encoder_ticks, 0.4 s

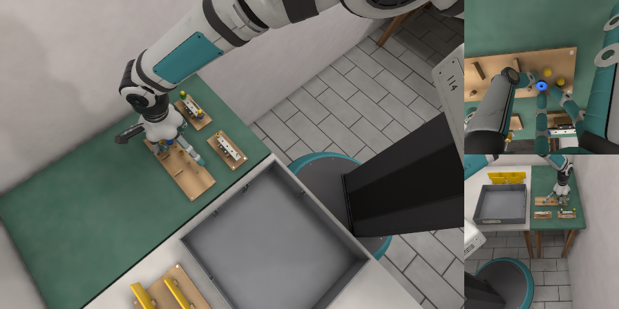R joints 6 73 63 0 44 103, 713 -72 805, -1 0 -100, -33 -95 1, 26, tips 0 -21 146, 113 -37 129, 12 17 146, -12 17 147, -113 -36 129. Torso joints 790. Camera 560 228 1458, -3 -37 -93, -100 -1 4
2119,2878,2768,2044,2548,3220,26,0,-21,146,113,-37,129,12,17,146,-12,17,147,-113,-36,129,790

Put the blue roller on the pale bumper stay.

2119,2878,2769,2044,2548,3221,17,0,-16,146,112,-36,129,11,15,146,-10,14,147,-112,-36,130,790
